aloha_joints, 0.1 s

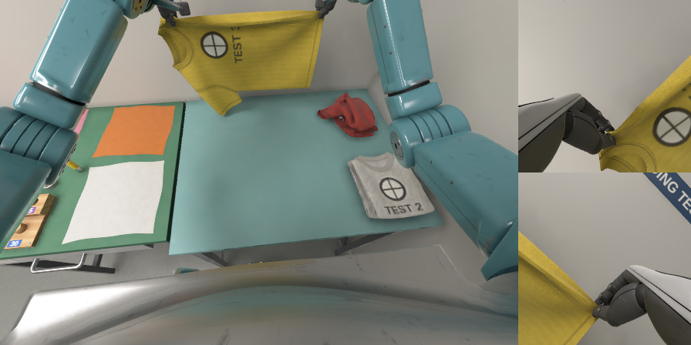R joints 64 18 -21 80 14 -66 19, 725 -235 347, 49 1 -87, 87 -1 49, 0, tips 16 37 125, 21 51 126, 5 49 125. L joints 73 18 -44 77 14 -66 39, 726 150 346, 49 0 -87, -87 1 -49, 0, tips 14 -36 125, 21 -50 125, 4 -48 125. Torso joints 339. Base. Head -6 60. Camera 124 -7 578, 50 -5 -87, -10 -99 0
[1.275, 0.306, -0.765, 1.346, 0.250, -1.149, 0.676, 0.00, 0.014, -0.036, 0.125, 0.021, -0.050, 0.125, 0.004, -0.048, 0.125, 1.117, 0.306, -0.375, 1.394, 0.249, -1.151, 0.332, 0.00, 0.016, 0.037, 0.125, 0.021, 0.051, 0.126, 0.005, 0.049, 0.125, 0.339, 0.000, 0.000, 0.000, -0.105, 1.049]

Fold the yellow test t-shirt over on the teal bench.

[1.271, 0.309, -0.763, 1.350, 0.247, -1.146, 0.679, 0.00, 0.021, -0.077, 0.103, 0.018, -0.024, 0.111, 0.005, -0.035, 0.117, 1.117, 0.305, -0.376, 1.393, 0.245, -1.145, 0.331, 0.00, 0.020, 0.076, 0.102, 0.018, 0.023, 0.111, 0.005, 0.037, 0.117, 0.339, 0.000, 0.000, 0.000, -0.105, 1.048]
